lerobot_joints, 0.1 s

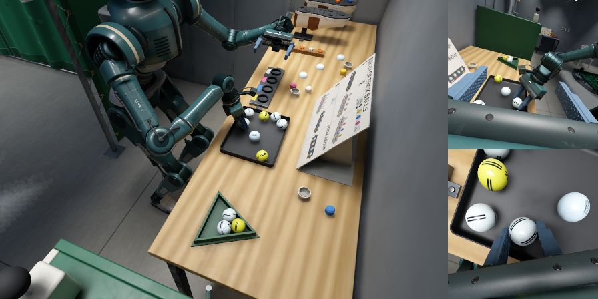R joints 47 27 -63 113 -141 90 34, 448 -48 30, 36 16 -92, 56 -83 7, 41. L joints 35 32 -12 93 -62 80 -56, 480 130 249, 0 -100 -7, -100 -1 3, 110. Torso joints 356. Base. Camera 690 -840 794, -25 61 -75, 92 38 0
{"right_j1.pos": 47.5, "right_j2.pos": 26.8, "right_j3.pos": -63.2, "right_j4.pos": 112.7, "right_j5.pos": -140.7, "right_j6.pos": 90.4, "right_j7.pos": 34.4, "right_grip.pos": 37, "left_j1.pos": 35.0, "left_j2.pos": 32.0, "left_j3.pos": -12.1, "left_j4.pos": 93.4, "left_j5.pos": -61.5, "left_j6.pos": 79.9, "left_j7.pos": -56.2, "left_grip.pos": 100, "t1.pos": 355.5, "forward.pos": 0.0, "left.pos": 0.0, "turn_left.pos": 0.0}

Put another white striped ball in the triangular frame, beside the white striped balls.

{"right_j1.pos": 48.1, "right_j2.pos": 26.8, "right_j3.pos": -62.7, "right_j4.pos": 113.2, "right_j5.pos": -140.0, "right_j6.pos": 91.3, "right_j7.pos": 34.5, "right_grip.pos": 34, "left_j1.pos": 34.9, "left_j2.pos": 32.1, "left_j3.pos": -12.1, "left_j4.pos": 93.4, "left_j5.pos": -61.5, "left_j6.pos": 79.9, "left_j7.pos": -56.2, "left_grip.pos": 100, "t1.pos": 355.7, "forward.pos": 0.0, "left.pos": 0.2, "turn_left.pos": 0.0}
